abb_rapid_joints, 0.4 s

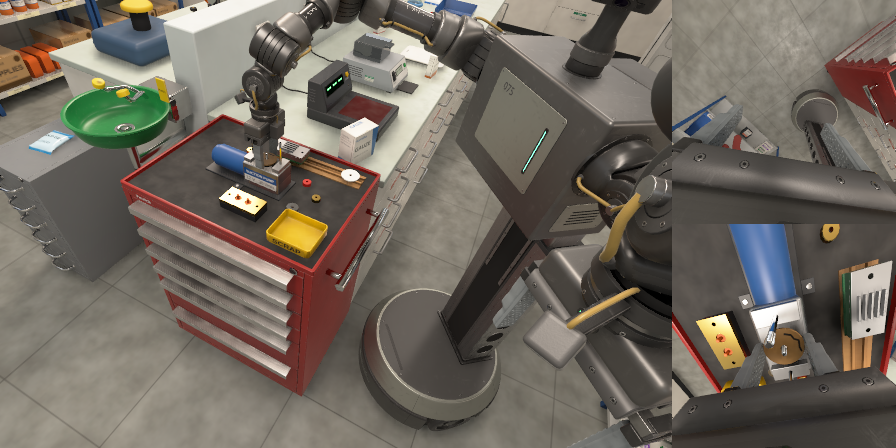R joints 109 21 -126 78 -65 23 5, 615 -246 981, 0 0 -100, -62 -78 0, 53. L joints -13 141 19 99 -78 48 120, 420 478 1256, 0 0 -100, 0 -100 0, 110. Torso joints 753. Camera 664 564 1576, -22 -66 -72, -97 21 10
T_ROB_R: MoveAbsJ [108.7,20.6,-125.6,78.0,-65.2,23.1,5.4], vmax, fine, tool0;
T_ROB_R: g_MoveTo 53.3;
T_ROB_L: MoveAbsJ [-13.1,140.9,19.1,99.2,-78.4,48.0,119.5], vmax, fine, tool0;
T_ROB_L: g_MoveTo 110.0;
Set_torso [753.4];

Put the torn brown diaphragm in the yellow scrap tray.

T_ROB_R: MoveAbsJ [109.2,20.6,-125.5,78.1,-65.5,23.4,5.4], vmax, fine, tool0;
T_ROB_R: g_MoveTo 49.8;
